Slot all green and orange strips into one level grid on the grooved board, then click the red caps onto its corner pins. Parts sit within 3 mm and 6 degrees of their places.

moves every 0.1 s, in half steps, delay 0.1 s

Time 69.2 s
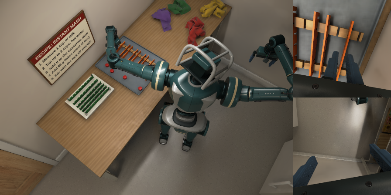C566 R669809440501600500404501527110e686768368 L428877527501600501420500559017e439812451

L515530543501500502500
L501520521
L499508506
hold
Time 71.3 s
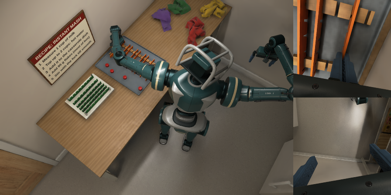C566 R669809441501600500404501527110e686768368 L431887535501600502419500559003e448821462

L497418462502484499500
L485440446499474498500
L473468437499466498500
L466488434499462498500
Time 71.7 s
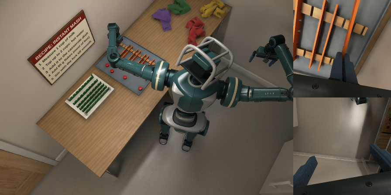C566 R669809440501600500404501527110e686768368 L428872524500600502410499544003e438810449

L463496433499462498500
L463498433499462498500
L462500434499462498500
L465500432499464498500
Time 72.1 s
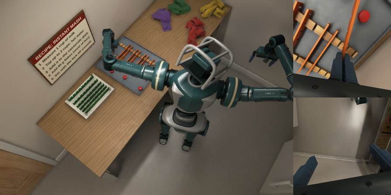C566 R669809440501600500404501527110e686768368 L422872512501600502402500520003e434801440

L468498433500464500500
L474498443500468500500
L479498452499474498500
L482502455497478499500e506460487
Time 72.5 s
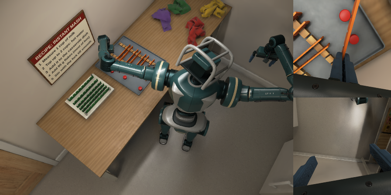C566 R669809440501600500404501527110e686768368 L415872499501600502400501495003e433789431

L477500448498474501500e515438498
L474498439500468500500e523426502
L471496434500464500500e524434501
L468498430500462500500e520450497
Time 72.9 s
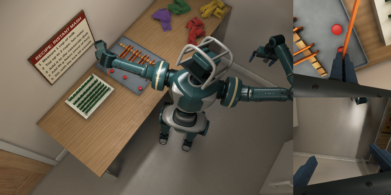C566 R669809440501600500404501527110e686768368 L410872487501600502404501474003e436777430

L468500430500462500500e516462495
L468500430499462498500e515468498
L470498432499462498500e515474502
L470498432500464500500e514478503
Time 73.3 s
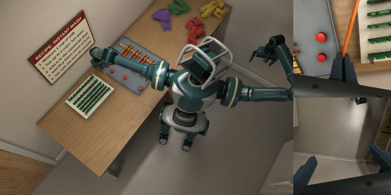C566 R669809440501600500404501527110e686768368 L403872472501600502415502447003e440768429

L471502431500464500500e510484505
L471506431499464498500e505492509
L474514443498470501500e500502512
L482524459498478501500e497510514
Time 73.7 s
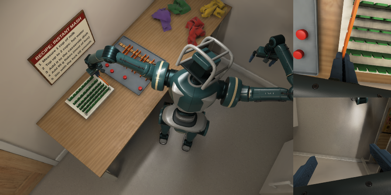C566 R669809440501600500404501527110e686768368 L397873457501600502432502426003e442765430

L491520477500488500500e496512512
L495508491500496500500e499506506
L499502498
hold
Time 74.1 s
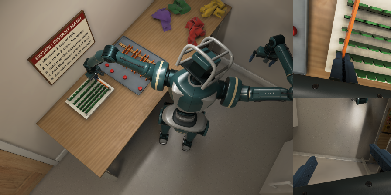C566 R669809440501600500404501527110e686768368 L395876453501600502438502421003e442766432

hold
L501506502
L499516503
L499518503498500501500e498510515
L499516503e500508519
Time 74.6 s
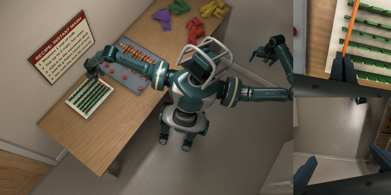C566 R669809440501600500404501527110e686768368 L395878454501600502438502421003e441768433

L501514502e500508514
L500516500e497510511
L499516498e496512509
L498516501e498510508
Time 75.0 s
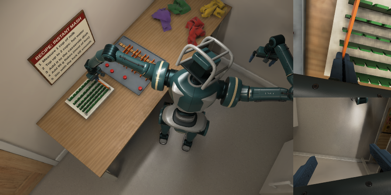C566 R669809440501600500404501527110e686768368 L395881454500600501438501421003e441770436

L500514500e499510510
L500514500e498510508
L501516502e498510508
L501518502e497512511
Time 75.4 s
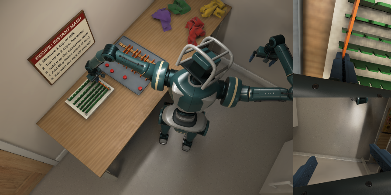C566 R669809440501600500404501527110e686768368 L395885454500600501438501421003e440772438

L500512500e500508507
L500504500
hold
hold
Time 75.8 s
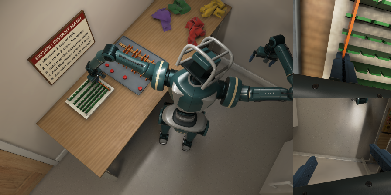C566 R669809440501600500404501527110e686768368 L395887454500600501438501421003e440774439

L500502500500500500511
hold
hold
hold
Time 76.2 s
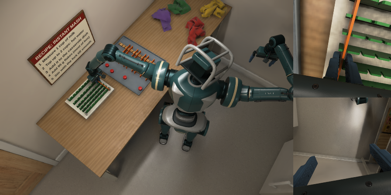C566 R669809440501600500404501527110e686768368 L395887454500600501438501421014e440774440

L500498500
L500480500
L501456502
L509448515500510500500
L524458535500524500503
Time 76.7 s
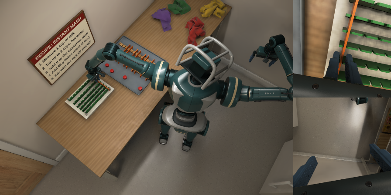C566 R669809440501600500404501527110e686768368 L395881454500600501438501422014e442771439

L531474549500534500500
L534488554500536500500
L535498553500536500500
L534500554500536500500
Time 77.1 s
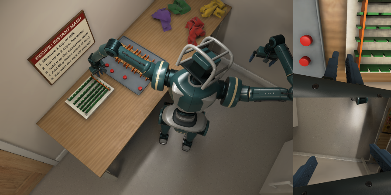C566 R669809440501600500404501527110e686768368 L402876465500600501420501439017e445765442

L534500554502536499500
L535500553502536499500
L534500552500536500500
L533500553500536500500
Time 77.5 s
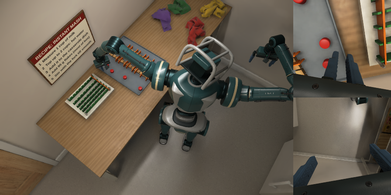C566 R669809440501600500404501527110e686768368 L409876476500600502407501463017e447764445

L534500554500536500500
L534500554500536500500
L535500553500536500500
L534500554500536500500e501510513
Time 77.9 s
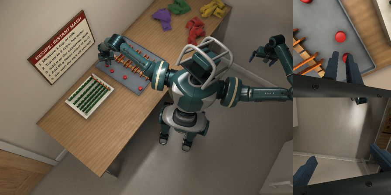C566 R669809440501600500404501527110e686768368 L417876488500600502401500490017e449765450

L534500554502536499500e500510512
L533502553502536499500e503512517
L534502552500534500500e505512520
L535500553500534500500
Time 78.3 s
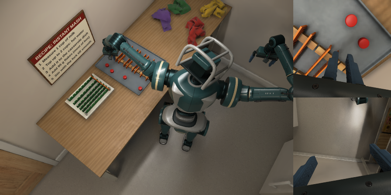C566 R669809440501600500404501527110e686768368 L424876500500600502401500517017e450767454

L534500554500536500500
L533504553500536500500
L533506553502536499500
L532510551502534499500
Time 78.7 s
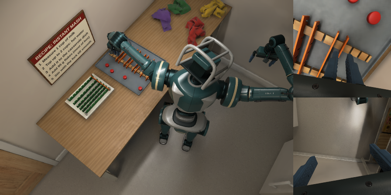C566 R669809440501600500404501527110e686768368 L432877511501600501409500542017e452770459

L527520540500528500500
L521530530500520500500
L511524517502510499500
L503510505502504499500
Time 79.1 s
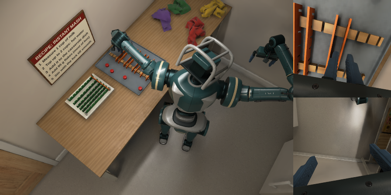C566 R669809441501600500404501527110e686768368 L437881519501600501419500559017e453776464

hold
L500500500
hold
L501514502
L504534502499500503500
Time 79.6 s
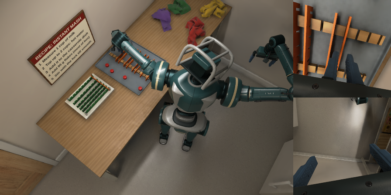C566 R669809440501600500404501527110e686768368 L437882519501600502420500559017e453777465

L504542502
L502538503
L499526503
hold
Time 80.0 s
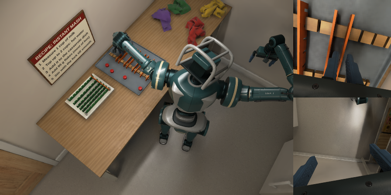C566 R669809441501600500404501527110e686768368 L438890520500600501420499560017e453782468

hold
L500498500502500499483
hold
L499500498500500500500
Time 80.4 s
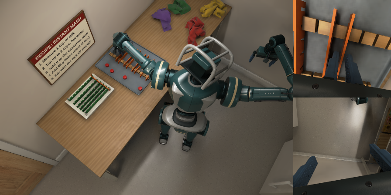C566 R669809440501600500404501527110e686768368 L438891520501600502420499559006e453783468

hold
hold
L500480500
L500452500
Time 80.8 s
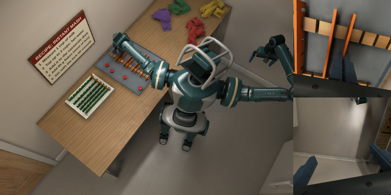C566 R669809440501600500404501527110e686768368 L438891520501600502420499560003e453783468

L495426491500506500500
L485414476500516500500
L475430459500526500500
L465460447498534501500
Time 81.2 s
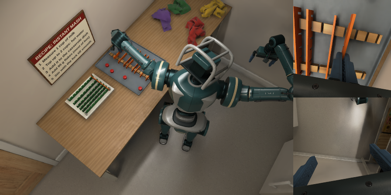C566 R669809441501600500404501527110e686768368 L436877518500600502423499564003e452773462

L460486440498538501500
L462498439497540499500
L462502439498540501500
L462500439500538500500
